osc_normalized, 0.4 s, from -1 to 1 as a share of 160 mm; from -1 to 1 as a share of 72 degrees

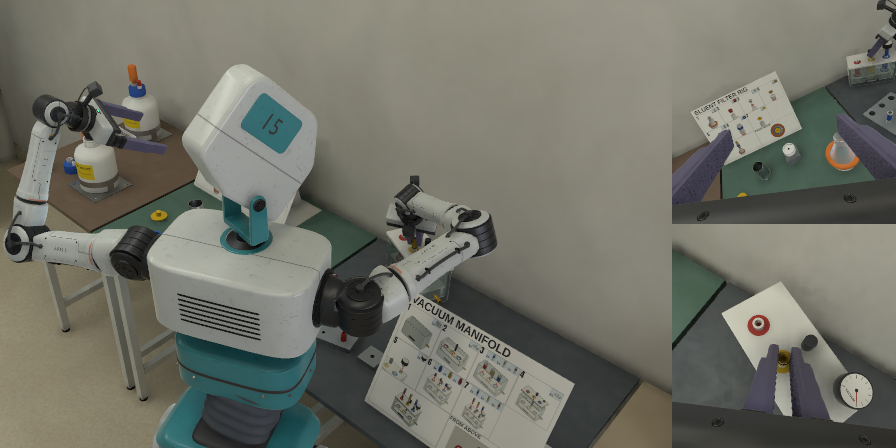R 660 -222 162, 52 1 -86, 0 -100 -1, 15. L 410 414 506, 74 -43 -51, -59 -78 -20, 128. Base. Camera -985 -523 1416, 77 25 -59, 32 -95 2

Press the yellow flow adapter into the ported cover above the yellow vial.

[0.004, -0.004, -0.084, 0.000, 0.000, 0.000, 1.00, 0.000, 0.000, 0.000, 0.000, 0.000, 0.000, -1.00, 0.000, 0.000, 0.000]
